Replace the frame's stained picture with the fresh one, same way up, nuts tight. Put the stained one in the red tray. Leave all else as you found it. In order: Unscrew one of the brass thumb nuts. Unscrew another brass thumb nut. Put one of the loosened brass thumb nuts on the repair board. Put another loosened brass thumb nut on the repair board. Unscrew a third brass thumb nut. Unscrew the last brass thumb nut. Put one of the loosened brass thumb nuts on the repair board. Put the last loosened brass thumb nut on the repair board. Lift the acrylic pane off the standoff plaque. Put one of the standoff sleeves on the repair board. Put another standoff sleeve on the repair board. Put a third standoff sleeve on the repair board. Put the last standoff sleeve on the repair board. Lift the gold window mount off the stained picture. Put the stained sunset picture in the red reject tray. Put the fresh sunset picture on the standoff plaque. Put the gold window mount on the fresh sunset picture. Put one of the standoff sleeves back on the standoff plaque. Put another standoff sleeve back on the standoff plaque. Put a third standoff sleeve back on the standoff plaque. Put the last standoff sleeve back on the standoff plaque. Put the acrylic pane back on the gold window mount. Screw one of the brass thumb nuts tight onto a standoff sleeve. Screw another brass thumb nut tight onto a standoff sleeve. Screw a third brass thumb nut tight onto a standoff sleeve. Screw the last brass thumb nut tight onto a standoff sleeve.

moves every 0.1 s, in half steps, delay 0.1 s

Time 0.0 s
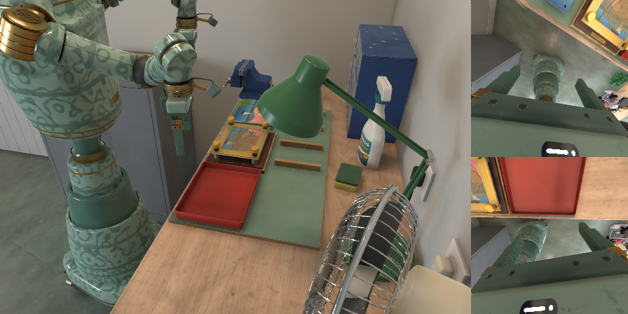C534 R467620440500600499499499400110e434596496 L460611547500600501500501400110e440542615

hold
R498494500 L498494500e498490498
R498478500e496482497 L498478500e493464495
R498460500e494464497 L498460500e489442492
R498450500e494452499 L498450500e487434492
R498448500e496448499 L498448500e489436494
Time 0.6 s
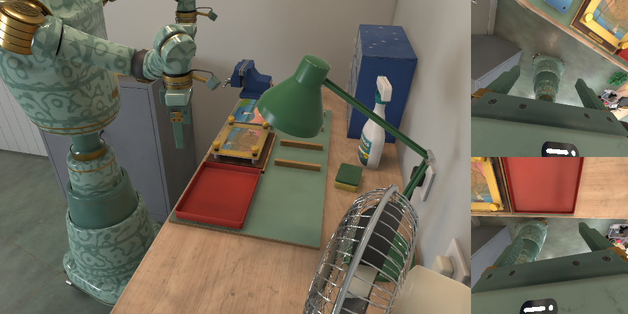C534 R467614440500600499499499400110e434592496 L460605546500600501500501400110e439535614

R500452500e496450499 L500452500e489442494
R500460500e494458499 L500460500e493450495
R500476500e490474496 L500474500e497462495
Le499480496
hold
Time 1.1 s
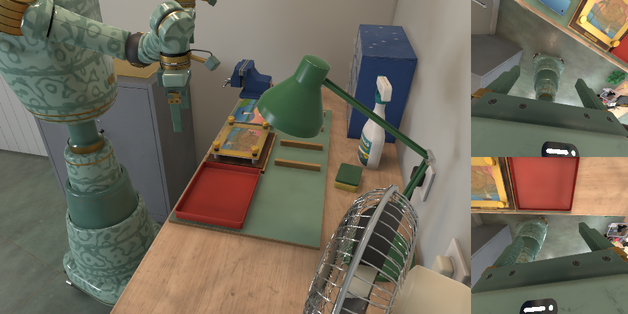C534 R467604440500600499499499400110e432580495 L460595546500600501500501400110e437521612

L500502500
hold
hold
hold
R496500497498500502500
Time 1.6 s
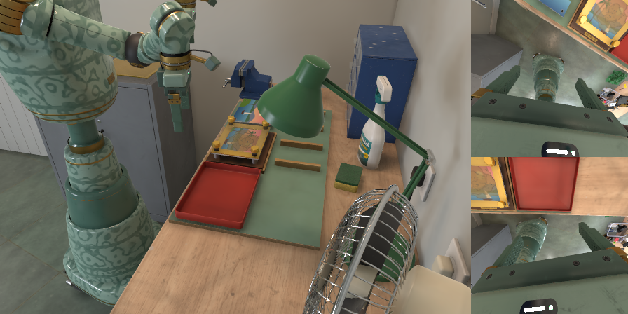C534 R467604440500600499499499400110e432580495 L460595546500600501500501400110e437520612

R491500490495498503500
R485502483491494507500
R480502476486492510500
R473502467481490515500
R468502460479488519500e493520493
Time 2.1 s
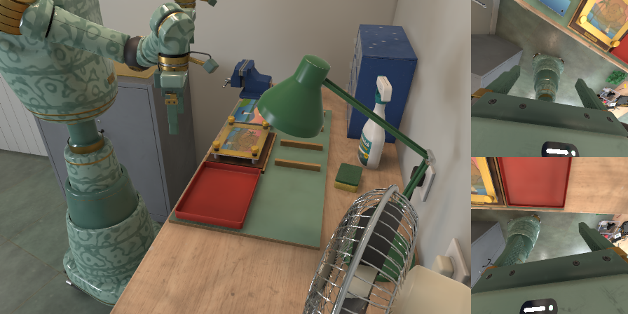C534 R463605434492599489505489401110e431584493 L460595546500600501500501400110e437520612

R463498453474486522500e491522492
R460494447469484525500e486528489
R457488440464480531500e480534485
R456480436462476536500e478540484
R458470434457474539500e475544482
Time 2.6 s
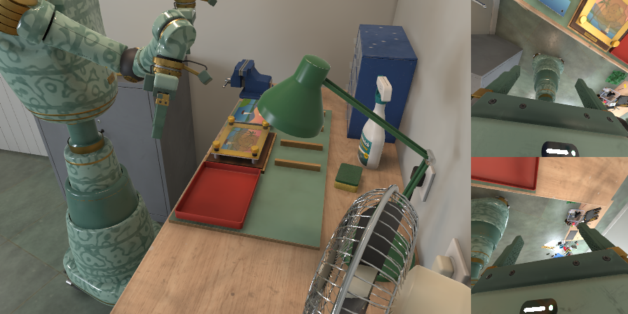C534 R453603421474589462524468408110e428589491 L460595546500600501500501400110e437520612

R464460435454474543500e469546481
R472448439452470547500e465546478
R481436444449466550500e459550477
R493426454444464556500e453552476
R512420467441462559500e447552475
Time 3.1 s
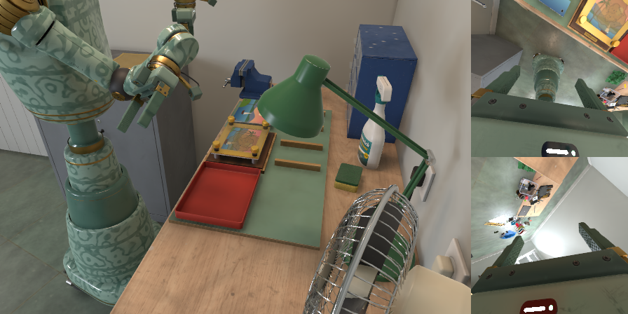C534 R446588404461541417569453445110e417604484 L460595546500600501500501400110e437520612

R531418487439460563500e442550472
R549418508438458569500e436550471
R564426529439454577500e432548468
R571436546443456586500e429544466
R570442556448462595500e429538462
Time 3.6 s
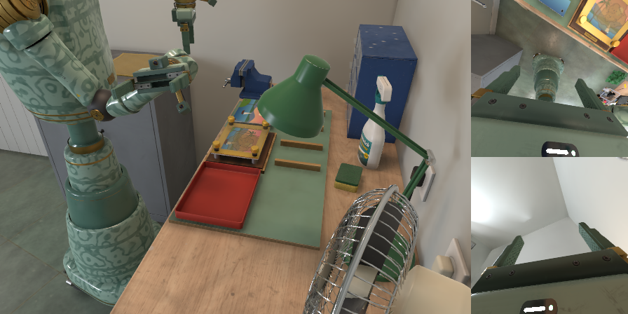C534 R458570407489479403599489491110e404614479 L460595546500600501500501400110e437520612

R560448557449474599500e437528463
R554454554447484599500e448520469
R557462558441492596500
R564476567432494592500
R568490576425492585500e470510487
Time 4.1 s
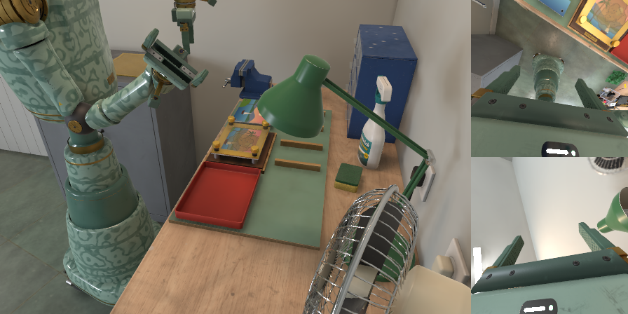C534 R477558424546448428565575487110e388622471 L460595546500600501500501400110e437520612

R567502584418492576500e475508492
R559510595412492566500e477506494
R548518603406492555500e477504494
R534522611401490544500e477504494
R521528619399486532500e477504492
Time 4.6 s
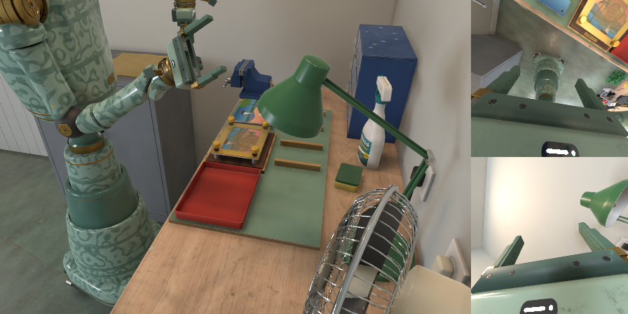C534 R492562451582446478522563426110e382623470 L460595546500600501500501400110e437520612

R507526629400478518500e483504491
R501520642410466505500e501500484
R505512665431444501500e531494473
R511506680456424511500e563482460
R511512664475422528500e581472455
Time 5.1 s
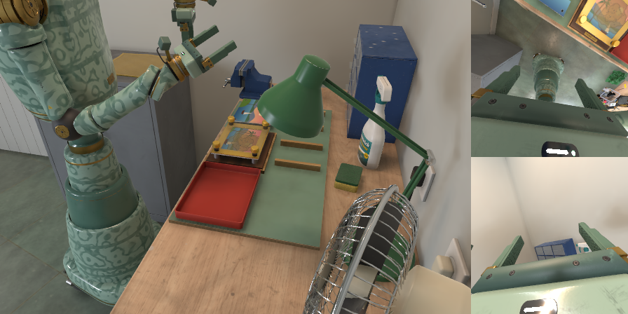C534 R494567492578460548554505416110e386622465 L460595546500600501500501400110e437520612

R511522632481434541500e581466453
R507532607480446549500e581460455
R504542586477456555500e576456458
R503548567474468559500
R501552553472478560500
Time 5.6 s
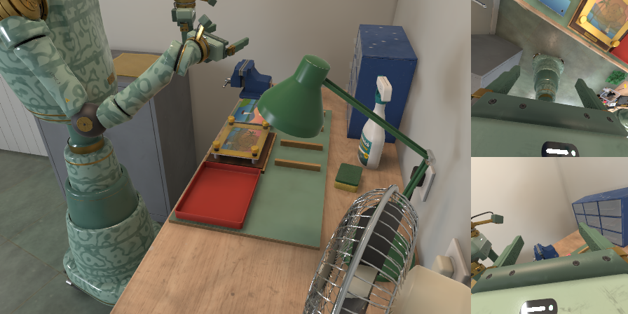C534 R496576518557499582580522445110e402614456 L460595546500600501500501400110e437520612

R498554538470488558500
R494556523466496555500
R490560511463502553500e554440468
R479562505459506550500e550438470
R463566502454504545500e544442479
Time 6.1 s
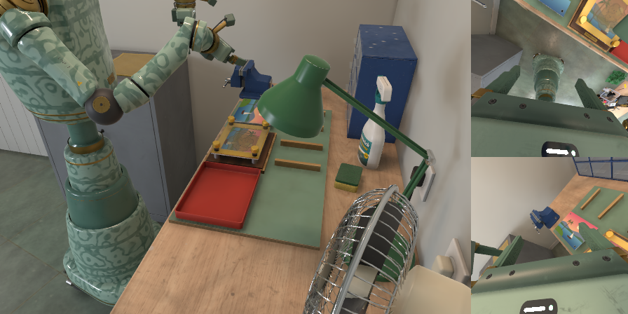C534 R494593526540550577566543438110e418601448 L460595546500600501500501400110e437520612

R447568499451500538500e539448486
R438566496452498533500e532452489
R438562486453496527500e528458492
R443556474454498521500e523460494
R451550464455500517500e519464493
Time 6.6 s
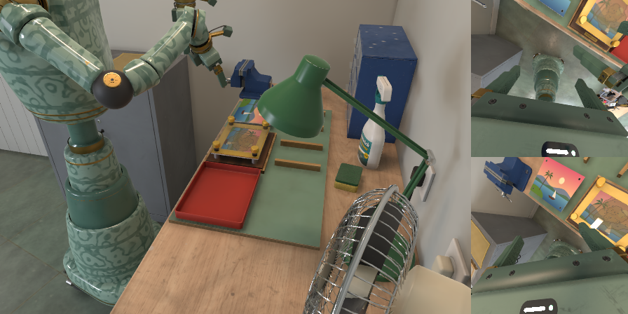C534 R480610523519587546553530421110e427588444 L460595546500600501500501400110e437520612

R459542457457502513500e517466495
R465536456462502512500e517468497
R466528462466504511500
R463522469472506512500
R460514483478506511500
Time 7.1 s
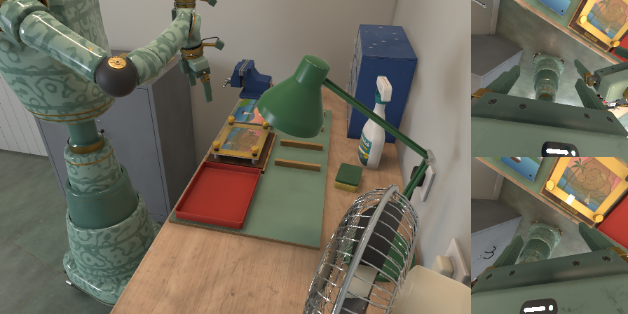C534 R469621512509599510547504412110e432578442 L460595546500600501500501400110e437520612

R460508497486506510500
R461504506490506511500
R466502507494504509500
R473502506497502508500
R481500505497502506500
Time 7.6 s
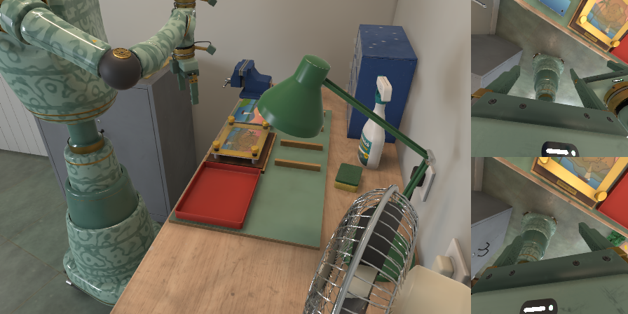C534 R461623512502600501543500410110e433575444 L460595547500600501500501400110e437520612

R489498502
R496498501
hold
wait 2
B501500499
B504500498
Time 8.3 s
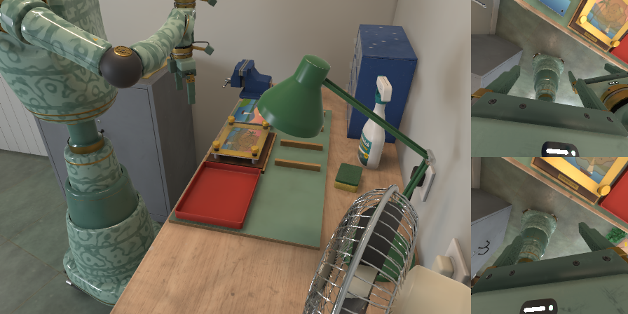C534 R459623512500600500543500409110e434574444 L460595546500600501500501400110e437520612

B506499497
B509499495
B511499494
B514499492
B516499491
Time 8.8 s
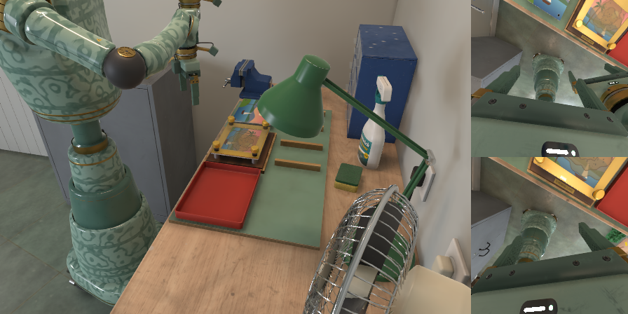C534 R464623510500600500541500409110e438574442 L465595544500600501498501400110e444520610

R500500500 B518499490
B519498489
B521498488
B523498487
B525498486
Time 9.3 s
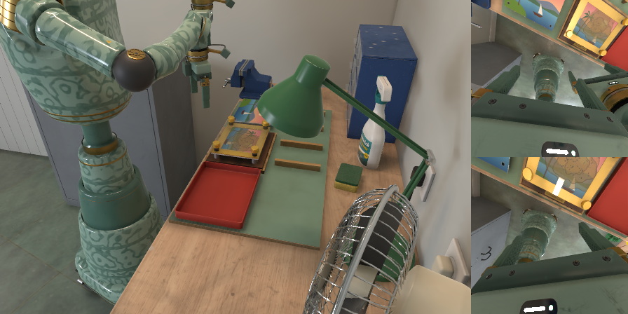C534 R472623505500600500537500407110e443574439 L475595539500600501494501400110e454520606

B526498486
B526498485
B527498485
B528497485
B528497484
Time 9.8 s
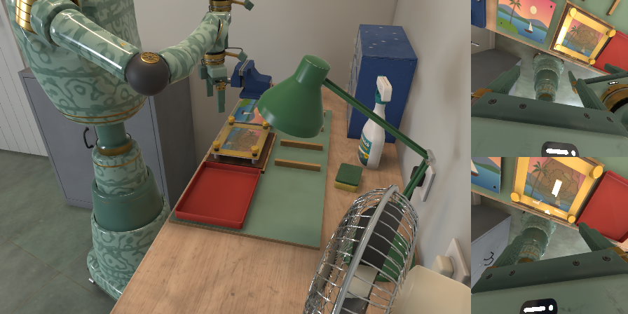C534 R486623497500600500532500405110e454574432 L491595530500600501488501401110e476520598

B528498484
B528498484
B527498485
B526497485
B525498486
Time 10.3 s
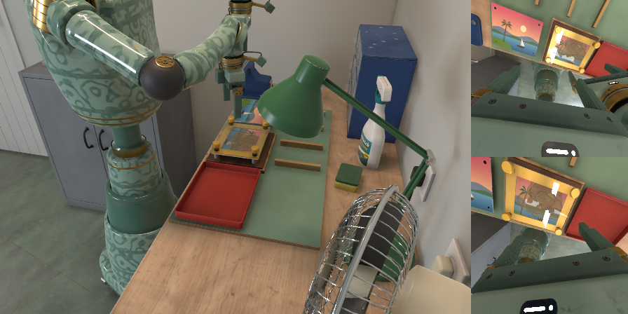C534 R498623489500600500526500404110e461574426 L504595522500600501483501401110e491520591

B524498487
B523498487
B521498488
B519499489
B518499490
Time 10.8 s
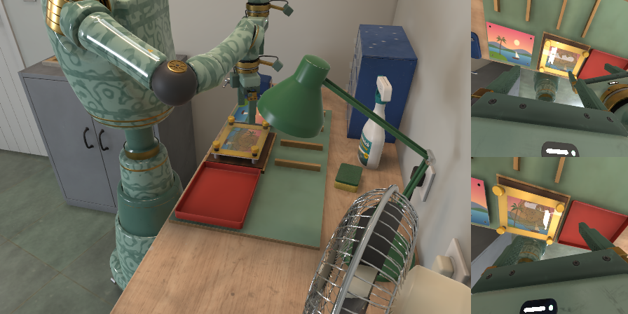C534 R509623480500600500521500402110e469574419 L517595513500600501478501402110e509520582

B516499492
B513499493
B510499494
B508499495
B506499497
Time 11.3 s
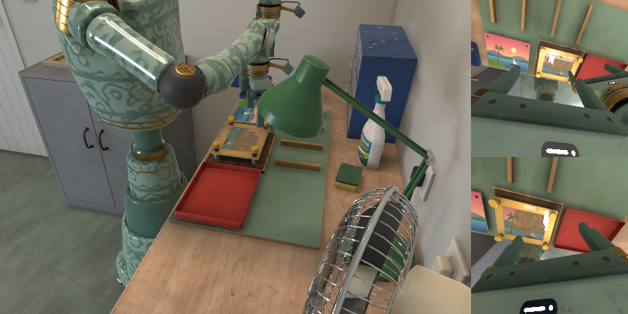C534 R514623475500600500519500402110e473574415 L523595508500600501475501403110e517520577

hold
hold
hold
hold
hold
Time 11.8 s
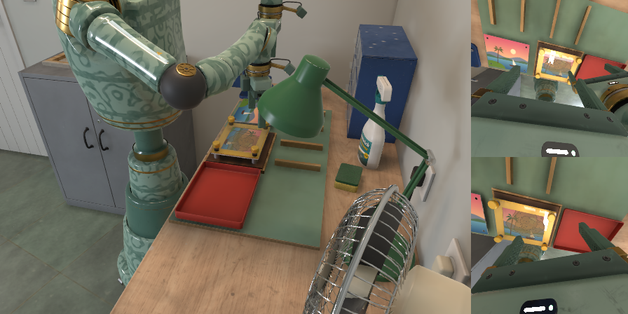C534 R514623475500600500519500402110e473574415 L524595508500600501475501403110e518520577

hold
R500504500500512500460 L491512505500542500460
R498508500500524500460 L480526511500586500460
R498512500500532500460 L477534514500606500460
R500514500500536500465 L477536514500612500462
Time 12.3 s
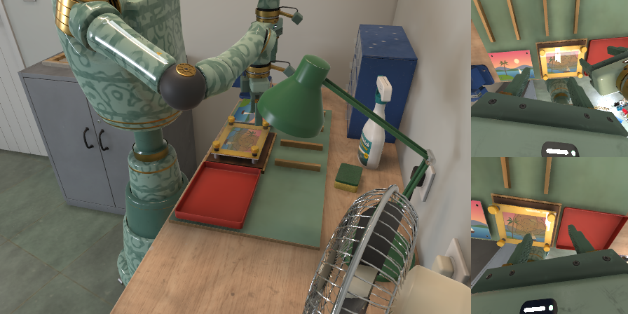C534 R514624475500600500507500400062e473575415 L521599509500600501439501421065e519525579

R500514498500540500500 L476536512500614500500
R498514498500540500500 L476536512500616500500
R498514498500540500500 L475536514500616500500
R498514500500540502500e498508502 L475536514500614500500
R498514500500540502500 L475536514498614500500
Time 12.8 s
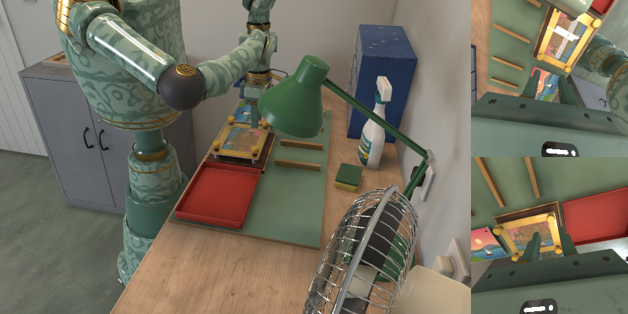C534 R514628474500600500470500404036e473575414 L515609513500600501401500516036e521540583

R498514500500540500500 L475536514498614500500
R498514498500540500500 L475536514500616500500
R498514498500540500500 L475536514500616498500
R500514498500540500500 L476536512500616500500
R500514500498540500500 L475536514500616500500
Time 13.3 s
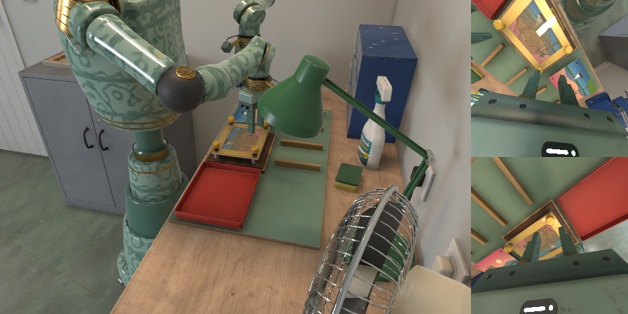C534 R514633474500600500434500425036e472576414 L508620517500600501477499597036e520558587

R498516500500540500500 L475536514500616500500e486560514
R498516500500540500500 L475536514498616500500e484558513
R498518498500540500500 L476536512498616500500
R498522500500538500500 L475538514500616498500
R498526498500534500500e493518505 L475536514500616498500
